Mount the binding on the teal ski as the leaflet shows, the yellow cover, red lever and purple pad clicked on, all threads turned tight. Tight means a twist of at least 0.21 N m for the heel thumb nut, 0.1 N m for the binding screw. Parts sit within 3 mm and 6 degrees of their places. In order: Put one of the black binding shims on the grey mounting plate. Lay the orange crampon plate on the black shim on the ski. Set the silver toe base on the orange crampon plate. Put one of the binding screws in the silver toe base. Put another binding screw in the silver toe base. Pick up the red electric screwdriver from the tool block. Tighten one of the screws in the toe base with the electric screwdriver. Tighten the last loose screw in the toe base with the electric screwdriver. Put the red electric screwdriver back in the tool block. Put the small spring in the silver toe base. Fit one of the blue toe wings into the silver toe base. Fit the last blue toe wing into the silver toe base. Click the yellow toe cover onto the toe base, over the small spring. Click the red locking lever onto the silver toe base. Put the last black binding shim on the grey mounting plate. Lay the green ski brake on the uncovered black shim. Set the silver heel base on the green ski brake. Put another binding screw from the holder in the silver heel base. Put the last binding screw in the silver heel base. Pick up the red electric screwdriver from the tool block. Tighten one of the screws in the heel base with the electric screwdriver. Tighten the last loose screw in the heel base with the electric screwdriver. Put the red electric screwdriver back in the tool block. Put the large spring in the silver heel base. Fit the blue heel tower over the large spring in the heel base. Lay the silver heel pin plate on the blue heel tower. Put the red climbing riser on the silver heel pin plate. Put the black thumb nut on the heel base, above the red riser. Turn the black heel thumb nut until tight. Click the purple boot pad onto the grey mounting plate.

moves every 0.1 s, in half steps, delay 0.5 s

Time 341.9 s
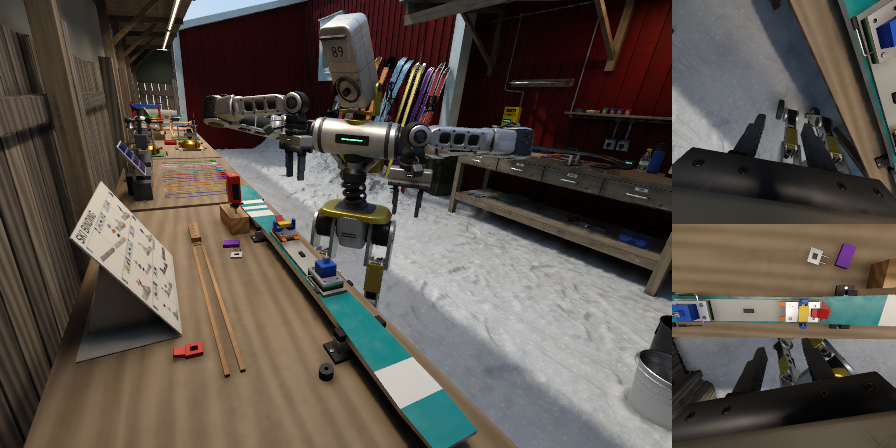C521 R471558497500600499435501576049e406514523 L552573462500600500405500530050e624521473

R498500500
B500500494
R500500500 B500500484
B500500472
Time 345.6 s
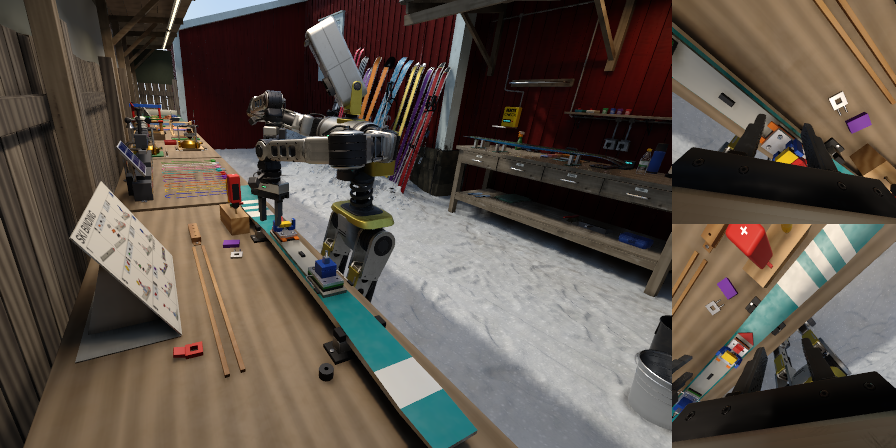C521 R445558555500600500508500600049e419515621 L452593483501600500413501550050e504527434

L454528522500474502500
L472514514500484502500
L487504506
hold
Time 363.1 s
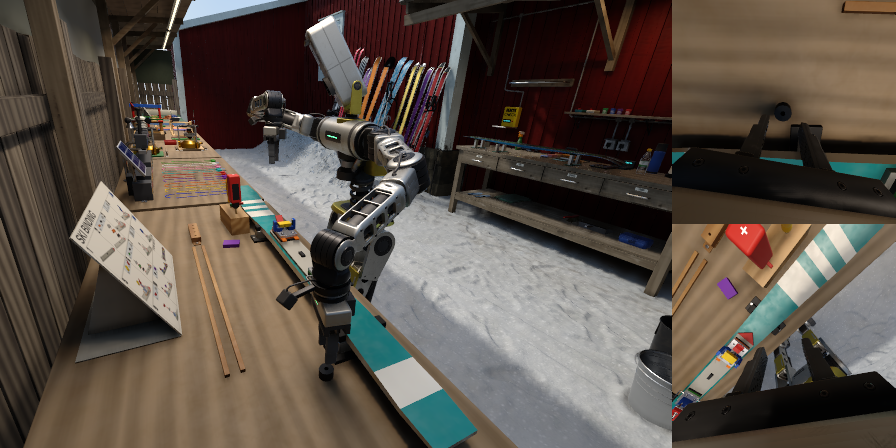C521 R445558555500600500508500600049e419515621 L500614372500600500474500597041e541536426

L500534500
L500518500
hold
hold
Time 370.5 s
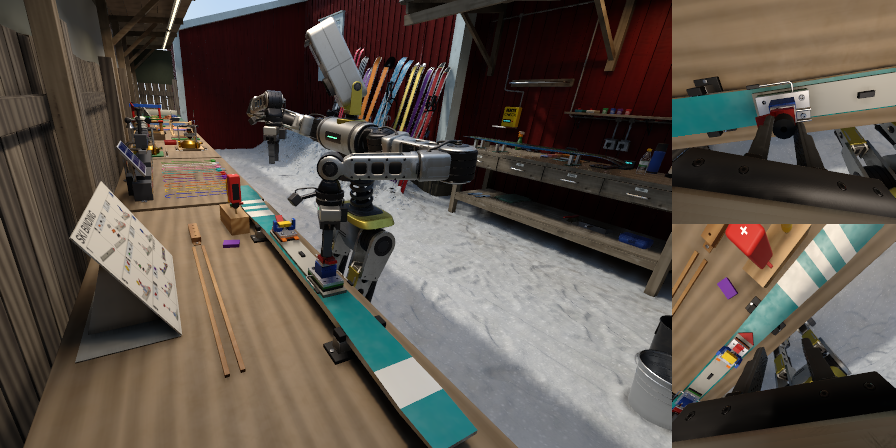C521 R445558555500600500508500600049e419515621 L498591433500600500491500600029e570530433

L500500500500398500500
L500500500500384500500
L500500500500380500500
L498500500500380500500
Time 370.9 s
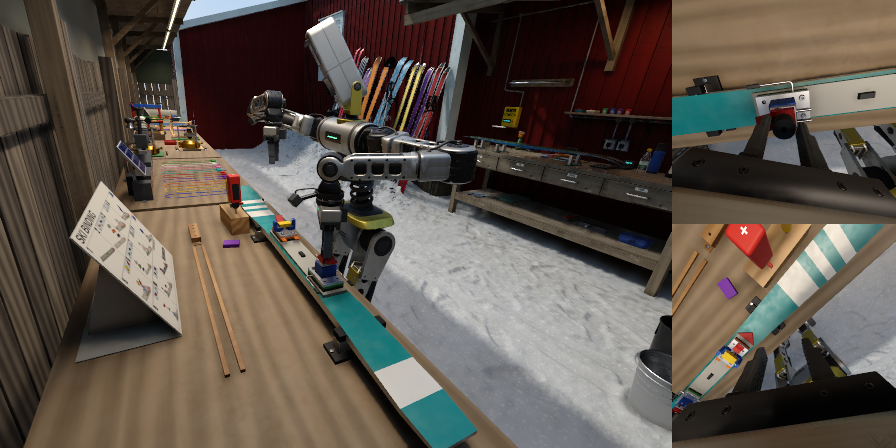C521 R445558555500600500508500600049e419515621 L498591433500600500481500598036e570530433

L498500500500378500500
L500500500500378500500
L500500500500378500500
L500500500500378500500
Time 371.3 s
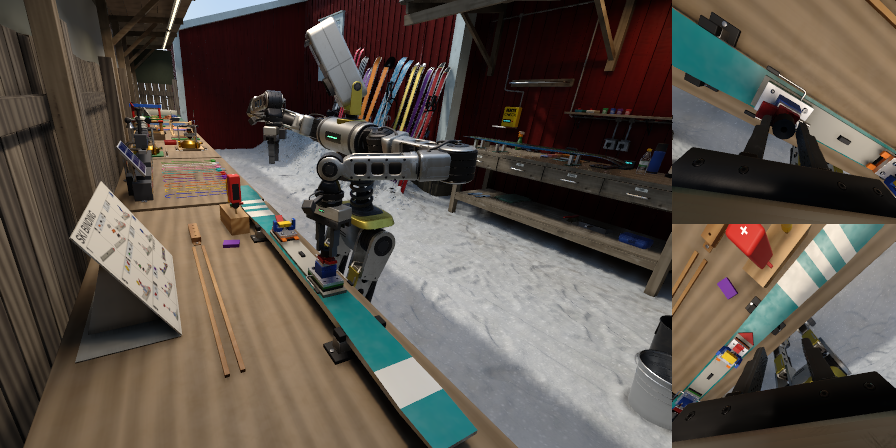C521 R445558555500600500508500600049e419515621 L498591433500600500422500563036e570530433

L500500500500378500500
L500500500500378500500
L500500500500378500500
L500500500500378500500
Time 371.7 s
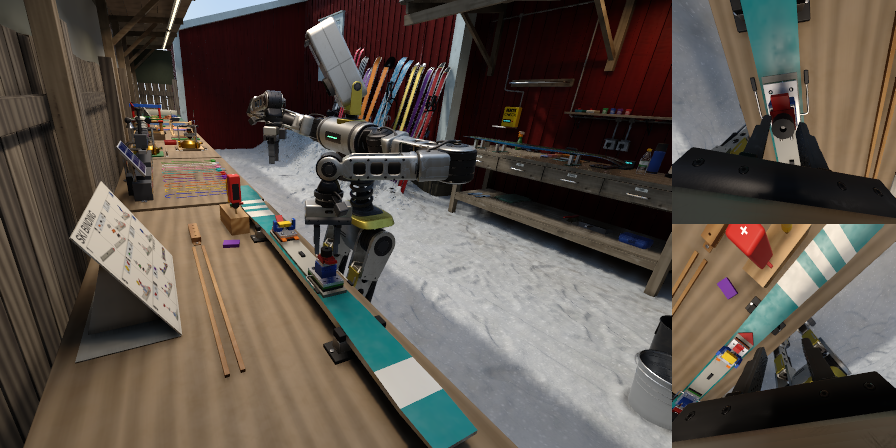C521 R445558555500600500508500600049e419515621 L498591433500600500402500479036e569530433

L500500500500378500500
L500500500500378500500
L500500500500378500500
L500500500500378500500
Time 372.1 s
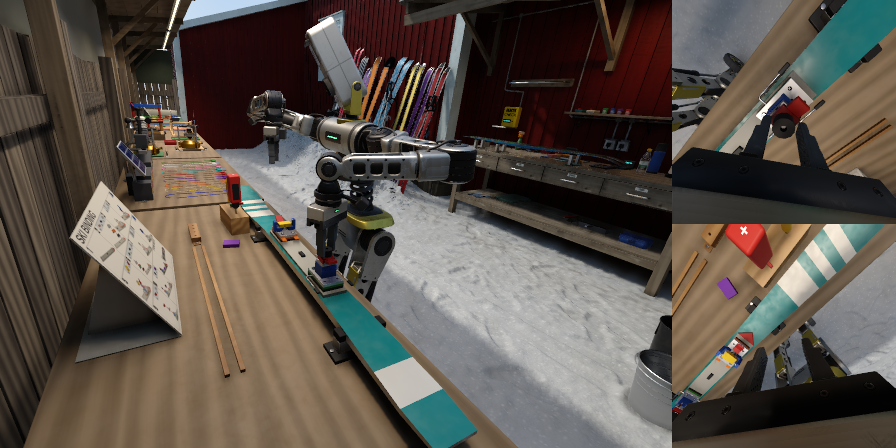C521 R445558555500600500508500600049e419515621 L498591433500600500456500410036e569530433

L500500500500378500500
L500500500500378500500
L502500500500378500500
L502500500500378498500
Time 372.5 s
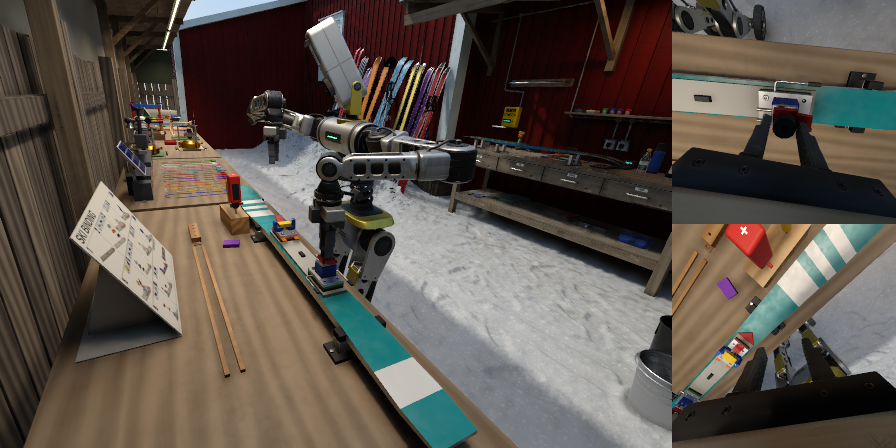C521 R445558555500600500508500600049e419515621 L498591433500600501552500415036e569530433

L500500500500378498500
L498500500500380500500
L500500500500392500500
L502500500500408500464
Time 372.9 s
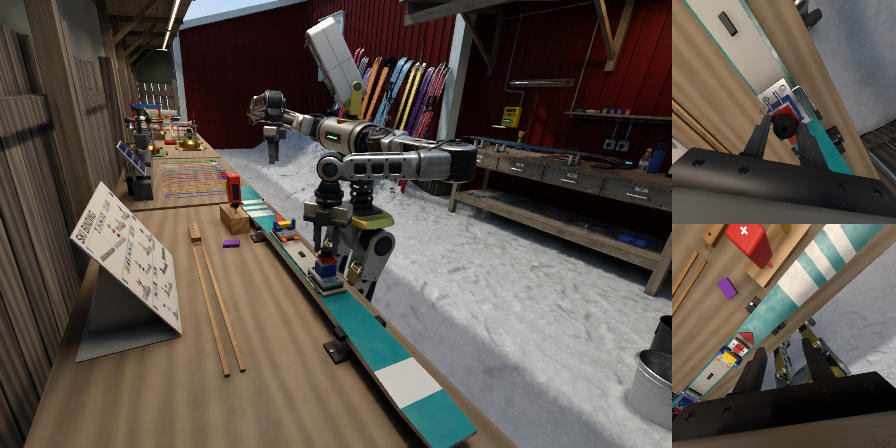C521 R445558555500600500508500600049e419515621 L498591433500600501597501477036e570530433

L500500500500444500500
hold
hold
L500500500500506500500
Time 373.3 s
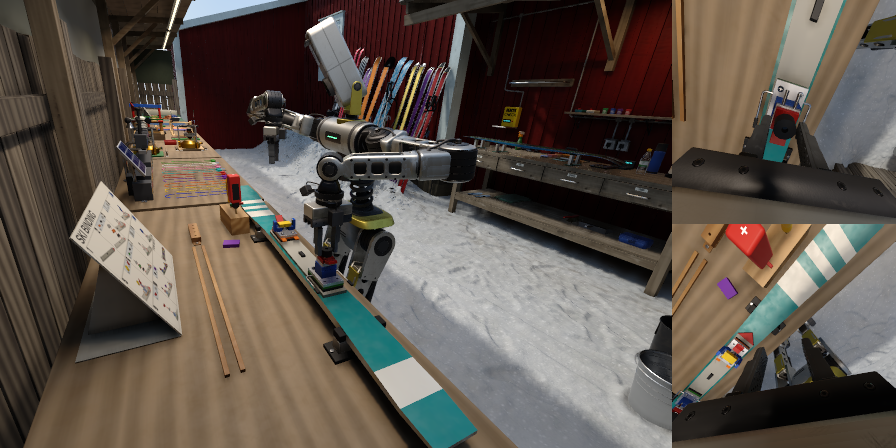C521 R445558555500600500508500600049e419515621 L498591433500600500580500560036e570529433

L500500500500538500500
L500500500500574500500
L500500498500600500500
L500500498500614500500
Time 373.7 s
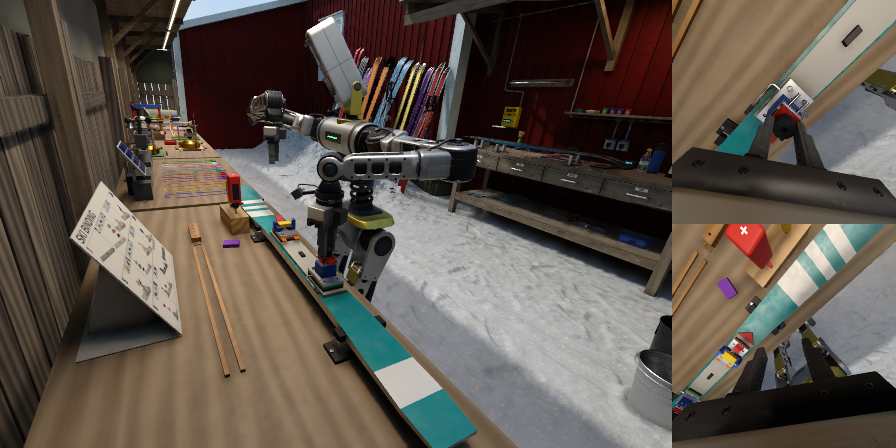C521 R446558555500600500508500600049e419515621 L498591433500600500556500583029e570529433

L500500498500620500500
L500500500500622500500e500506498
L498500500500622500500
L498500500500622500500
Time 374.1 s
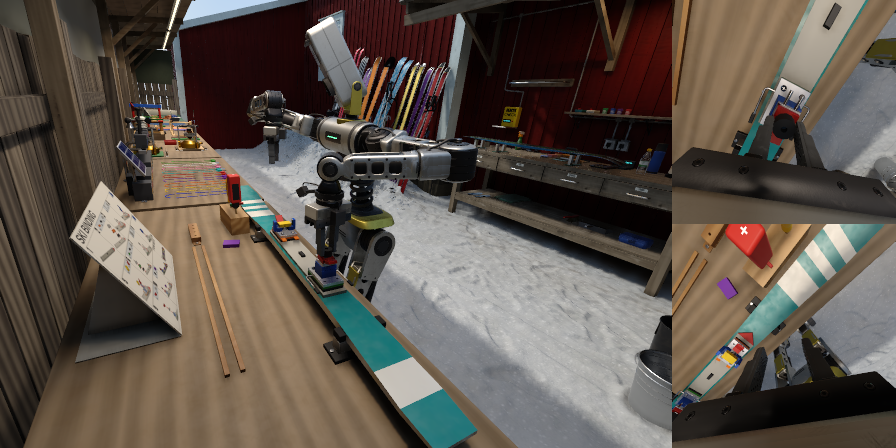C521 R445558555500600500508500600049e419515621 L498591433500600500587500549029e570529433

L498500500500622502500
L500500500500622500500
L500500500500622500500
L498500500502622500500
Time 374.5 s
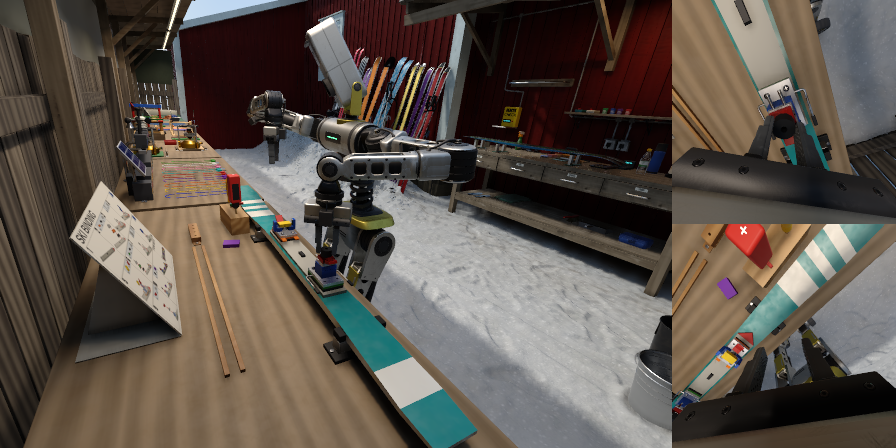C521 R445558555500600500508500600049e419515621 L498591433500600500597500474029e570530433

L498500500500622500500
L498500500500622502500
L498500500502622500500
L498500500502622500500
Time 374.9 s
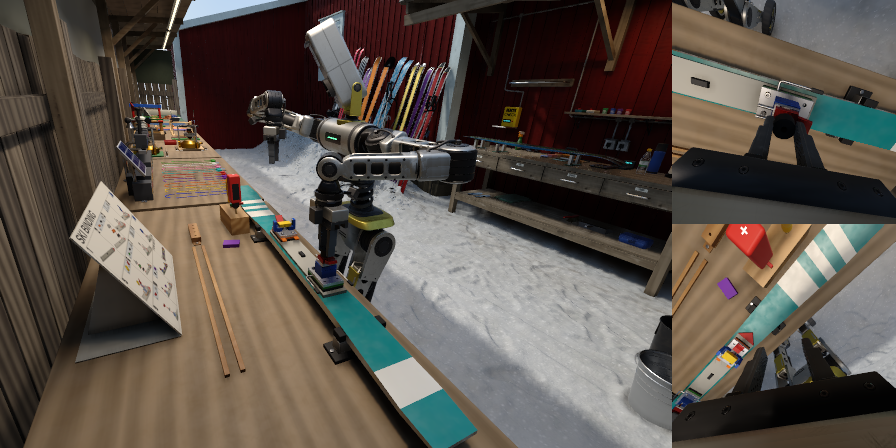C521 R445558555500600500508500600049e419515621 L498591433500600500530500404029e570530433

L500500500502622500500
L500500500502622500500
L500500500502622500500
L500500500502622500500
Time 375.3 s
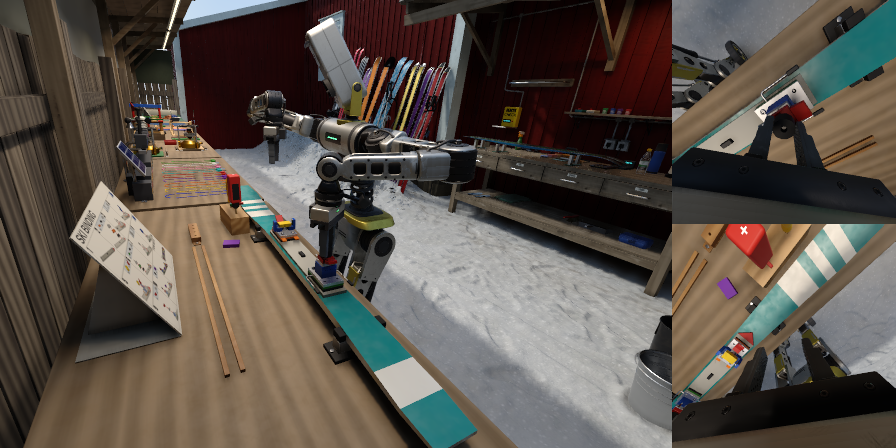C521 R446558555500600500508500600049e419515621 L498591433501600500454500411029e570530433

L500500500502622500500
L500500500500622500500
L500500500500622500500
L500500500500620500500
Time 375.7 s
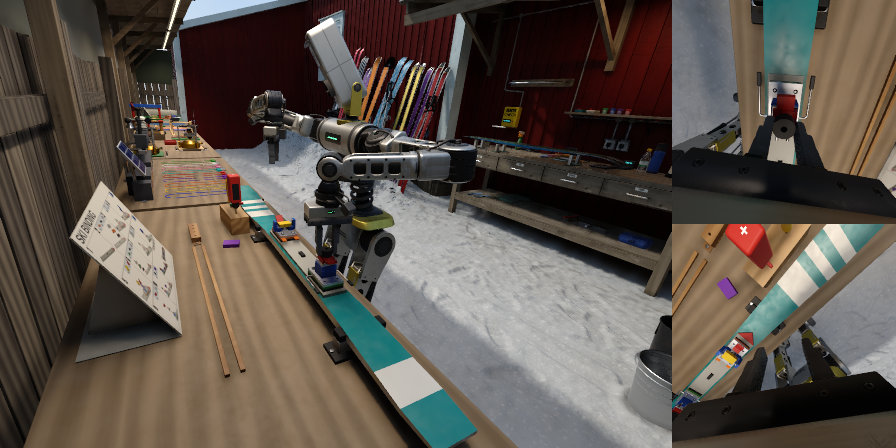C521 R446558555500600500508500600049e419515621 L498591433500600500402500481029e570530433

L500500500500610500500
L500500500500594500500
L500500500500556500500
L500500500500520500500
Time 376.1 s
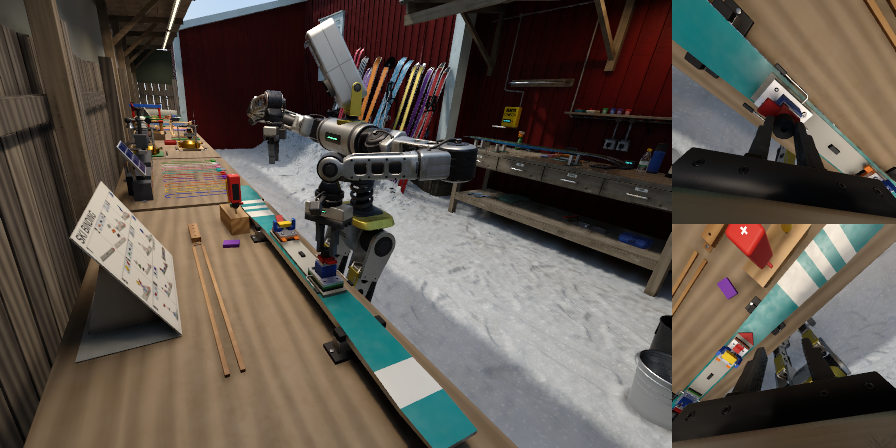C521 R445558555500600500508500600049e419515621 L498591433500600500424500565029e570529433

hold
hold
L500500500500500500510
L500500500500500500507
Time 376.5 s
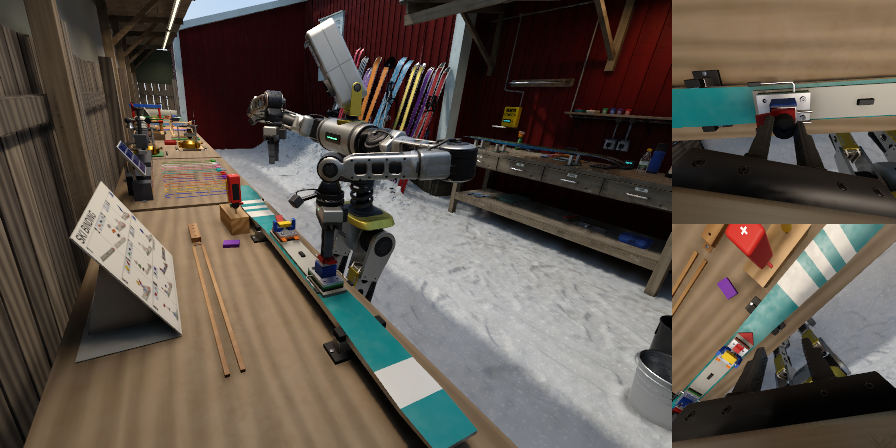C521 R445558555500600500508500600049e419515621 L498591433500600500490500599029e570529433

hold
hold
L500500500500480500500
L500500500500444500500
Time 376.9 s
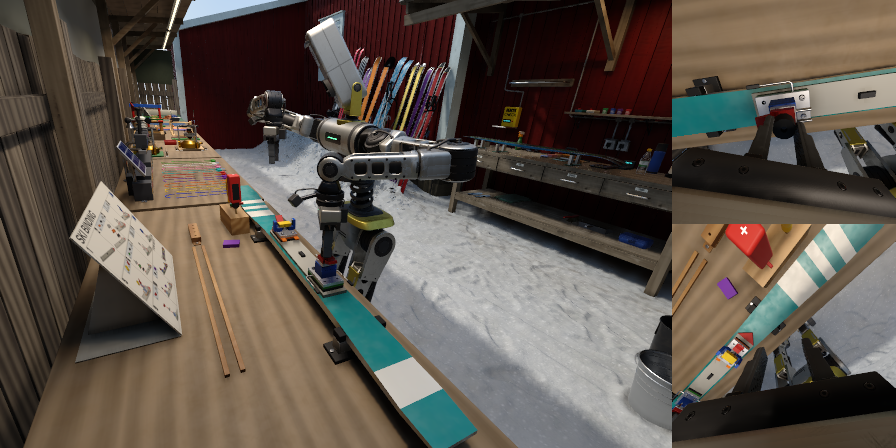C521 R445558555500600500508500600049e419515621 L498591433500600500491500600034e570529433

L500500500500412500500
L500500500500392500500
L500500500500382500500
L500500500500378500500
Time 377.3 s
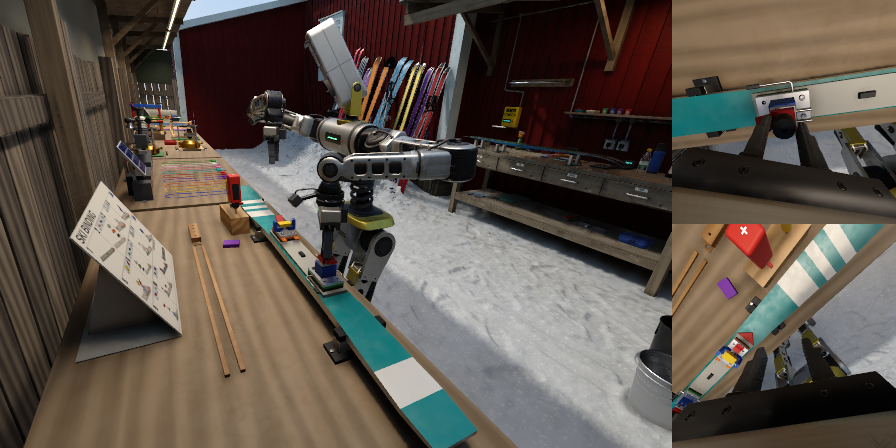C521 R445558555500600500508500600049e419515621 L498591433500600500486500599036e570529433

L500500500500378500500
L500500500500378500500
L500500500500378500500
L500500500500378500500
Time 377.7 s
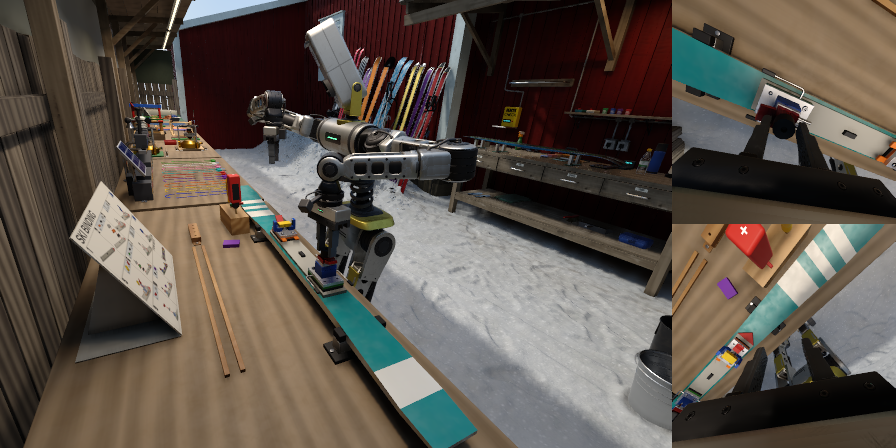C521 R445558555500600500508500600049e419515621 L498591433500600500430500571036e570529433

L500500500500378500500
L498500500500378500500
L498500500500378500500
L500500500500378500500
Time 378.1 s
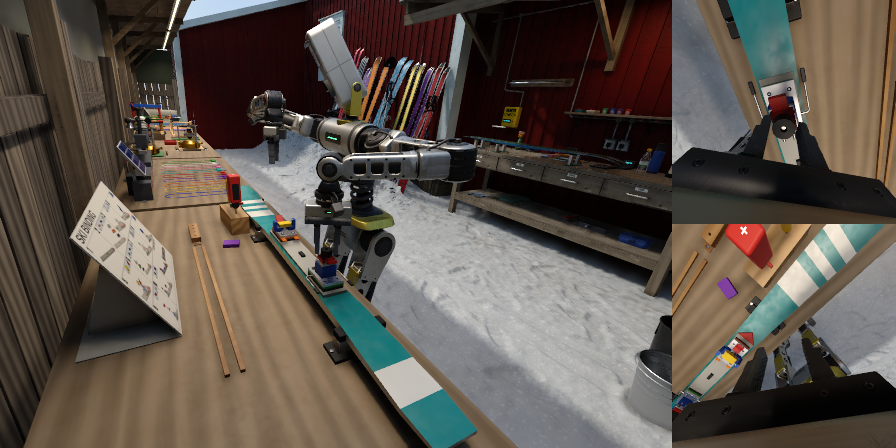C521 R445558555500600500508500600049e419515621 L498591433500600500402500479036e569529433

L502500500500378500500
L500500498500378500500
L500500498500378500500
L500500500500378500500
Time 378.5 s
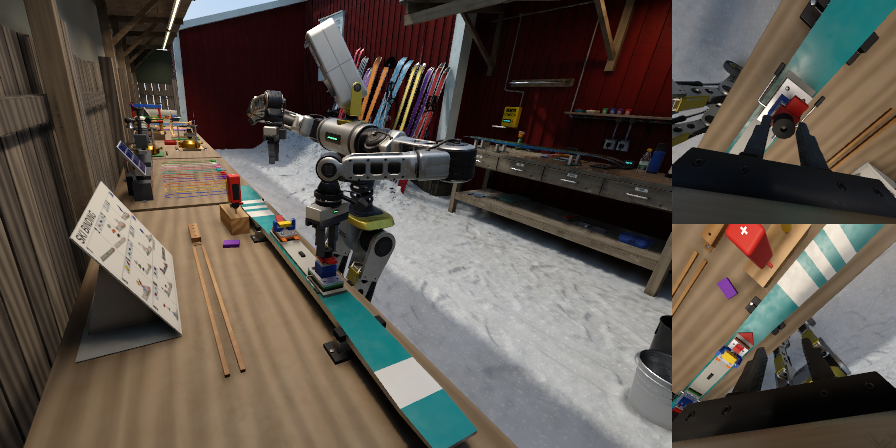C521 R445558555500600500508500600049e419515621 L498591433501600500446501416036e569529433

L500500500498378500500
L500500500498378500500
L500500500500378500500
L500500500500380500500
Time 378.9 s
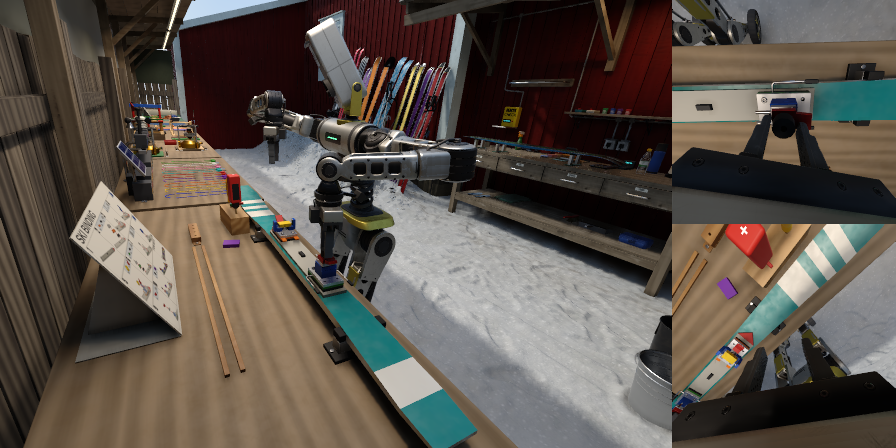C521 R445558555500600500508500600049e419515621 L498591433500600501542501409036e569529433

L500500500500380500500
L500500502500378500500
L500500502500384500500
L500500500500396500500
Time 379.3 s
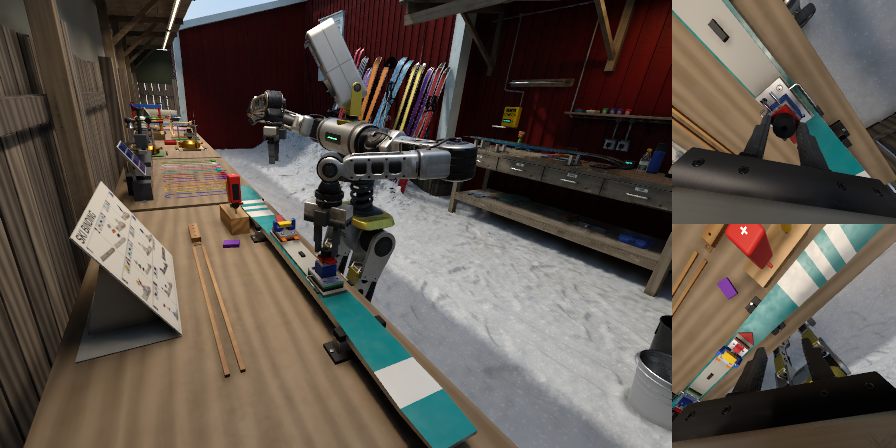C521 R445558555500600500508500600049e419515621 L498591433500600500597500477036e570529433

L500500500500424500464
L500500500500464500500
hold
hold
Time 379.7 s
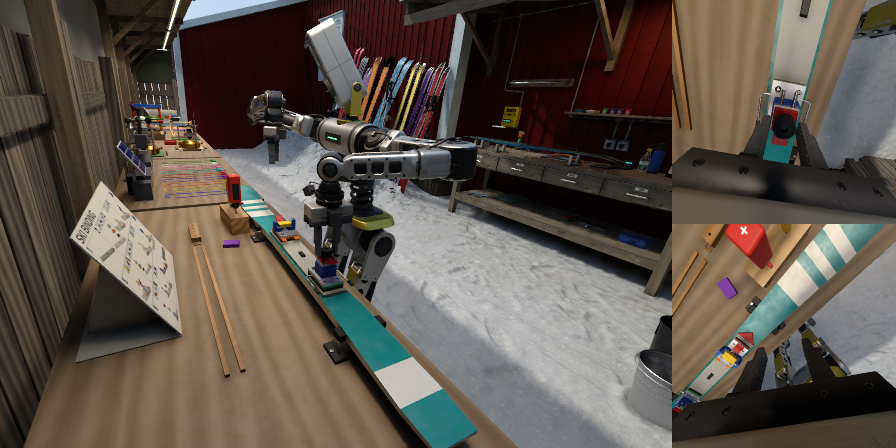C521 R445558555500600500508500600049e419515621 L498591433500600500580500560036e570529433

L500500498500520500500
L500500498500556500500
L500500498500588500500
L500500498500610500500
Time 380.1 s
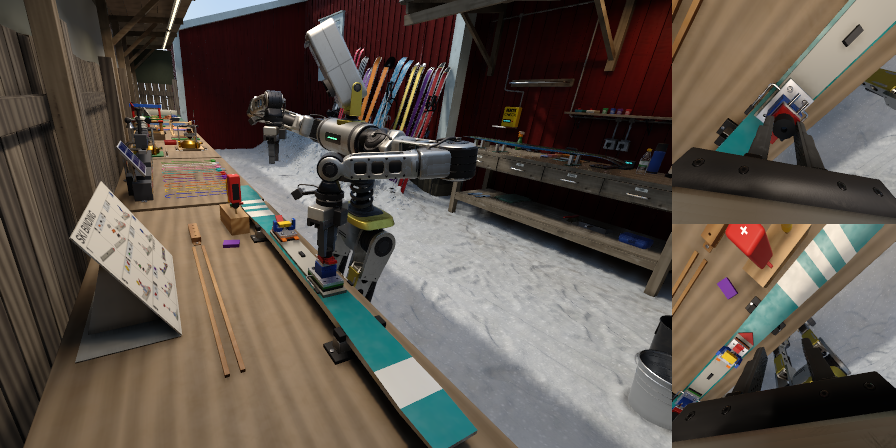C521 R445558555500600500508500600049e419515621 L498591433500600500556500583029e570528433

L500500498500618500500
L500500498500622500500
L500500498500622500500
L500500498500622500500
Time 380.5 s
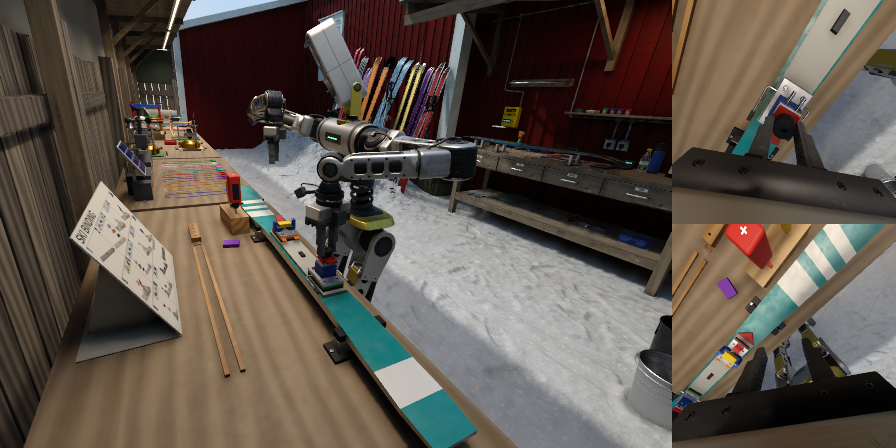C521 R445558555500600500508500600049e419515621 L498591433500600500582500558029e570528433

L500500498500622500500
L500500498500622500500
L500500498500622500500e498510498
L500502498500622500500
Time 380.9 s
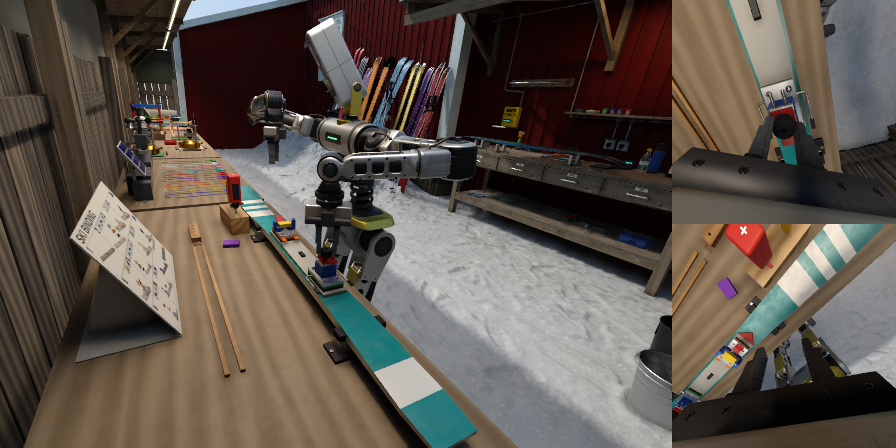C521 R445558555500600500508500600049e419515621 L498591433500600500596500474029e570528433

L498502498500622500500
L498502500500622500500
L500502500500622500500
L500502500500622500500
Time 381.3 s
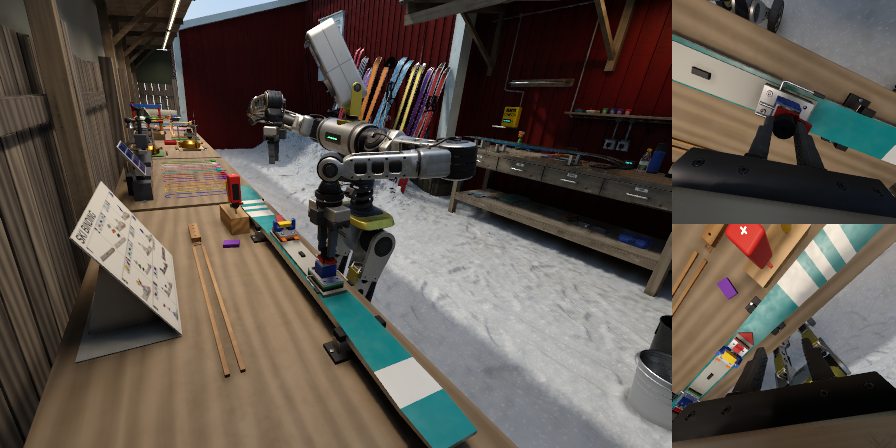C521 R445558555500600500508500600049e419515621 L498591433500600500540500408029e570529433

L500502500500622500500
L500502500500622500500
L500502500500622500500
L500502500500622500500
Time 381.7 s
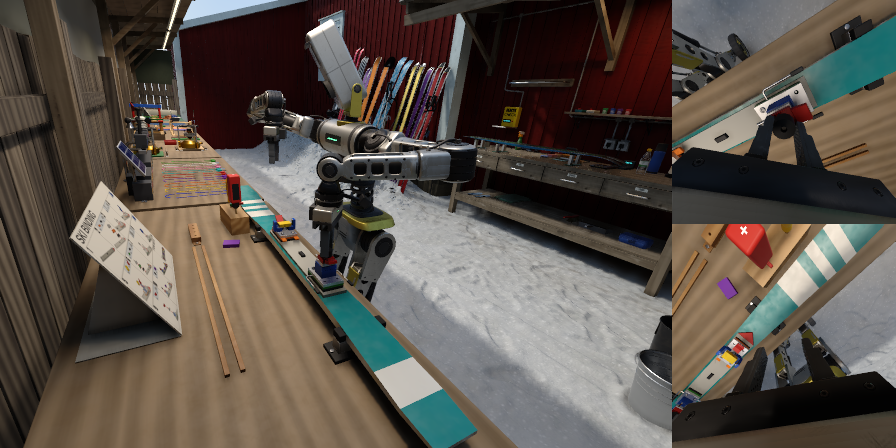C521 R446558555500600500508500600049e419516621 L498591433500600500453500412029e570529433

L500502500500622500500
L500502500500622500500
L500502500500622500500
L500502500500622500500
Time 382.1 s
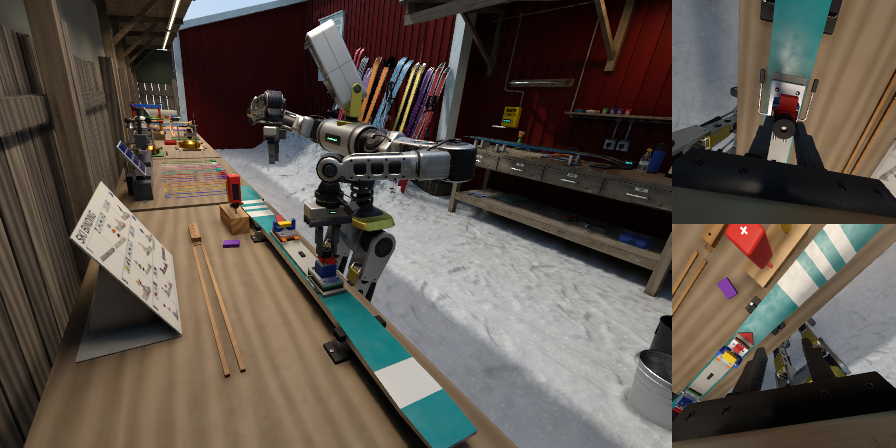C521 R445558555500600500508500600049e419516621 L498591433500600500405500470029e570529433

L500502500500616500500
L500502500500604500500
L500502500500576500500
L500502500500536500500
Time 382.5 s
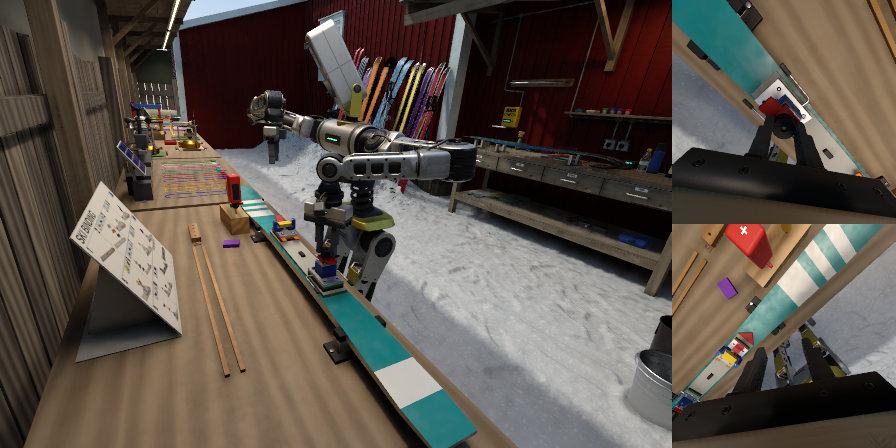C521 R445558555500600500508500600049e419516621 L498591433500600500417500556029e570529433

L500502500500510500500
hold
hold
L500500500500498500510
